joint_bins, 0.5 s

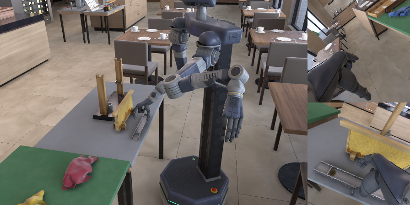R joints -25 -8 -18 98 -37 -63 87, 396 -21 68, 19 29 -94, 87 -49 2, 68, tips 15 5 124, 24 88 125, 6 88 125, -10 40 66, -22 38 60. L joints 37 76 72 101 -35 -98 -60, 215 660 361, 14 3 -99, -49 -86 -10, 96, tips 15 12 123, 21 -106 124, 4 -106 125, -13 -107 122, -28 -104 102. Torso joints 668. Base. Camera 732 1456 963, -24 -85 -46, -96 28 -1

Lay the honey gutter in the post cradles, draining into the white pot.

129 127 129 100 118 155 146 138 128 135 128 128 124 128 128 124 128 128 128 127 129 129 127 128 128 128 128 128 128 128 255 128 128 128 128 128 128 128 128 128 128 128 128 128 128 128 128 128 128 128
